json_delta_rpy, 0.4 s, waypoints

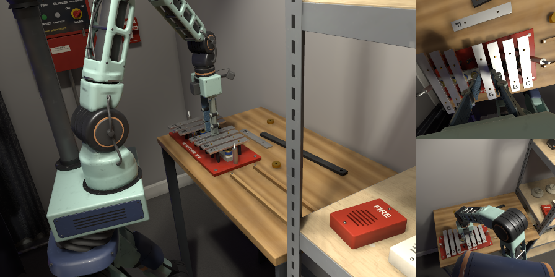R 353 241 80, 0 0 -100, 21 -98 0, 31. Base. Camera 109 -840 577, 19 88 -44, 96 -25 -10

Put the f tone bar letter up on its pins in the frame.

{"arm": {"position": {"x": 26.8, "y": 0.3, "z": 19.9}, "rotation": {"roll": 0.0, "pitch": 0.0, "yaw": -10.2}}}
